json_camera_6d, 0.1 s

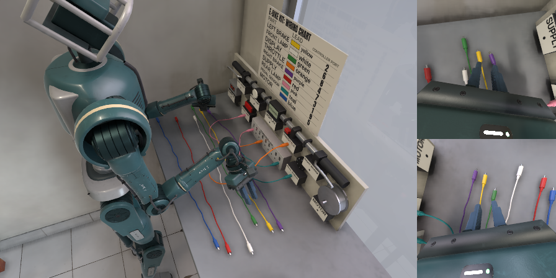R 151 209 970, 40 87 29, -71 49 -51, 23. L -19 -159 1371, 2 18 98, 100 3 -3, 23. Base. Camera 908, 0 -71 -70
{"right": {"position": [0.151, 0.209, 0.970], "rotation": [0.586, 0.006, -0.810, -0.707, 0.492, -0.508], "gripper": 0.023}, "left": {"position": [-0.019, -0.159, 1.371], "rotation": [0.039, -0.983, 0.177, 0.999, 0.034, -0.030], "gripper": 0.023}, "base": [0.000, 0.000, 0.000]}

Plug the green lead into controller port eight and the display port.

{"right": {"position": [0.152, 0.226, 0.973], "rotation": [0.488, 0.057, -0.871, -0.809, 0.405, -0.426], "gripper": 0.023}, "left": {"position": [-0.042, -0.166, 1.389], "rotation": [-0.089, -0.981, 0.174, 0.994, -0.076, 0.082], "gripper": 0.023}, "base": [0.000, 0.000, 0.000]}
